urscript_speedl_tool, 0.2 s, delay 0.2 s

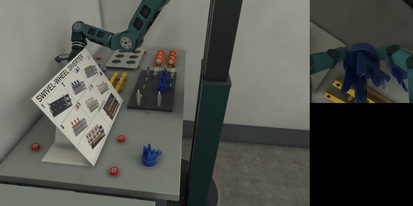R -358 553 1037, -5 99 -9, 3 9 100, 43, tips 0 -30 151, 26 15 151, -26 15 152. Base. Camera 632, 0 55 84, 100 -1 0

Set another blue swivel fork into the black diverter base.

speedl(in_tool([-0.104, 0.119, -0.031, -0.05, 0.03, 0.66]), a=5)
rq_move(206)
set_thumb([0.000, 0.000, 0.000])
set_index([0.000, 0.000, 0.000])
set_middle([0.000, 0.000, 0.000])
set_base([0.000, 0.000, 0.00])
